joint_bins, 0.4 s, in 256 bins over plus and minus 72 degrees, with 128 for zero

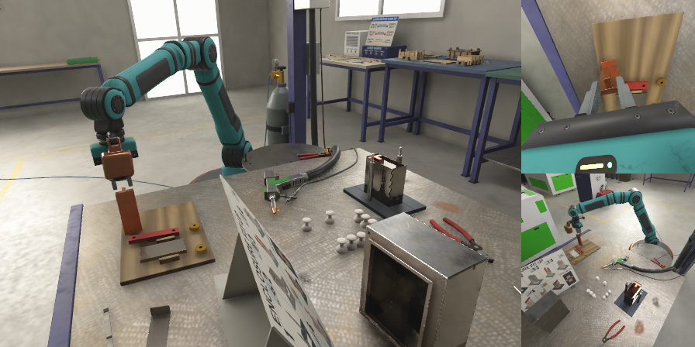R joints 34 25 77 0 78 -45, 756 -471 164, -1 0 -100, -18 98 0, 30. Camera 1716 -324 562, -88 24 -40, 28 96 -5

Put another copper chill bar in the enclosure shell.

128 128 130 128 126 128 69
